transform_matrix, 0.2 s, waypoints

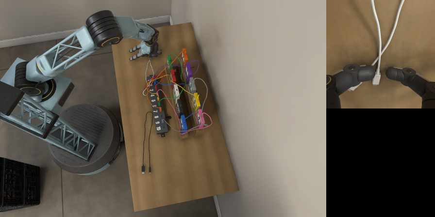R 621 -365 11, 7 10 -99, -44 90 6, 16, tips 0 -21 158, 30 125 157, 0 18 160, -30 125 157. Base. Camera -185 -817 1420, 32 14 -94, 39 -92 0
matrix: -0.895 -0.441 0.069 0.621 -0.433 0.896 0.102 -0.365 -0.107 0.061 -0.992 0.011; gripper: 0.016; thumb: 0.000 -0.021 0.158; index: 0.030 0.125 0.157; middle: 0.000 0.018 0.160; ring: -0.030 0.125 0.157
base: 0.000 0.000 0.000

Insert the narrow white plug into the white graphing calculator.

matrix: -0.895 -0.441 0.070 0.622 -0.433 0.896 0.101 -0.365 -0.107 0.060 -0.992 0.008; ring: -0.030 0.125 0.156
